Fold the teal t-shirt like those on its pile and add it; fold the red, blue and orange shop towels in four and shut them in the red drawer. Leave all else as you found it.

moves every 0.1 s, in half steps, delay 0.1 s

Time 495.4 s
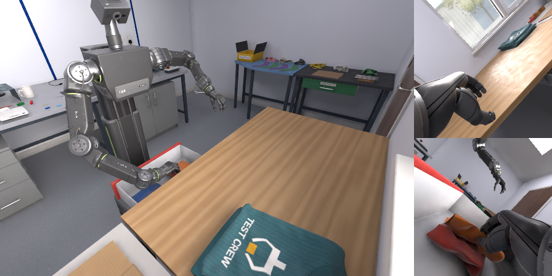C533 R453677443537582544552442563000t514539601i518552605m504551605r489546602l476548592e366618422 L516622516524593471441537571040t512487604i518434605m503435605r489434602l477433592e464568611

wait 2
R500500503
R502502506
R504502507
hold
R501500502
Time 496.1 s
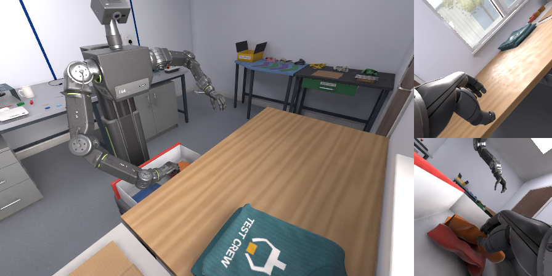C533 R454677444537582544552443563000t514539601i518552605m504551605r489546602l476548592e366618422 L516622516524593471441537571040t512487604i518434605m503435605r489434602l477433592e464568611

hold
Rt500506497i499491497m500497499r500501500l500502500
R497498500t499495501i500497499m499500500r500504500l500504500
Rt499488503i500501500m499501501r500506500l500506500
Rt499487503i500502500m500503501r500506500l500506500
Rt499487502i500506501m500505501r500506500l500506500
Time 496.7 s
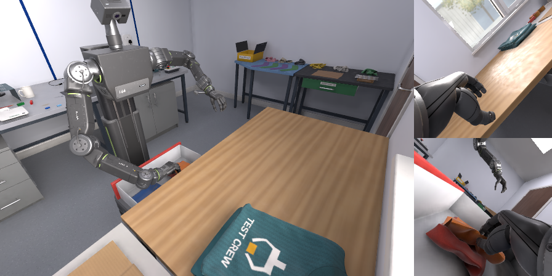C533 R454677444537582544552443563004t513534603i518550605m503551605r489550602l476552592e366618422 L516622516524593471441537571040t512487604i518434605m503435605r489434602l477433592e464568611

R496498498t499495501i500502501m500502500r500503500l500502500
Rt500494500i500506500m500506500r500506500l501506500
R495498497t500499500i500501500m500502500r500502500l501502500
R493498495498500501500t500496500i500504500m500504500r500504500l500504500
R491496492495500504500t500499500i500501500m500501500r500501500l500501500
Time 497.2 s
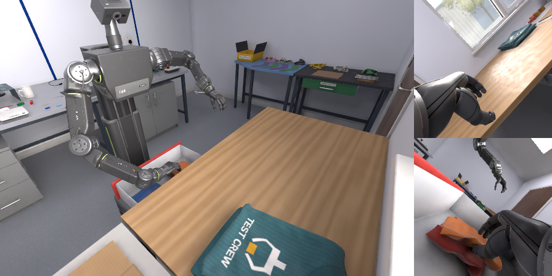C533 R454677443537582544552443563023t512522605i518557605m503557606r489558602l477559592e366618422 L516622516524593471441537571040t512487604i518434605m503435605r489434602l477433592e464568611

R487494487492500506500t500498500i500503500m500502500r501502500l500502500
R483492483492500506500i500501500
R481494477492500506500t500498500i500502500r500502500l500502500
R481492477492500506500m500501500
R481490477492500506500
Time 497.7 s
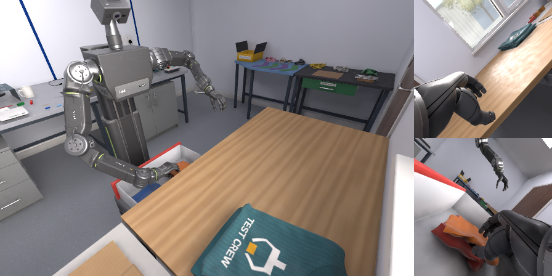C533 R451676440533585540555448566028t512519605i518560606m503560606r490560602l477562592e363616419 L516622516524593471441537571040t512487604i518434605m503435605r489434602l477433592e464568611

R479486478492500506500t500499500m500501500r500501500l500501500
R479480481494504505500
R479470484495508504500t500499500i500501500m500501500r500501500l500501500
R479456487495512504500
R477442488495514504500t500498500i500501500m500501500r500501500l500501500e447472477
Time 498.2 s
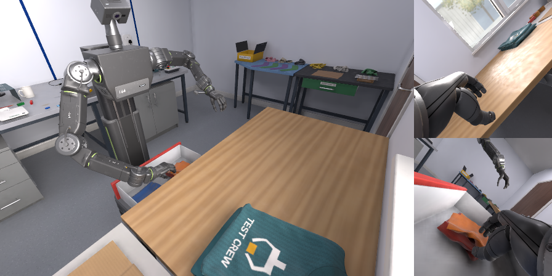C533 R447673436530589535558454567030t512518605i518561606m503561606r489562602l477563592e358612415 L516622516524593471441537571040t512487604i518434605m503435605r489434602l477433592e464568611

R477432491497516503500
R475430495497516503500i500501500m500501500r500501500l500501500
R475432498498514504500
R476438499498514504500
R474446500498520501500
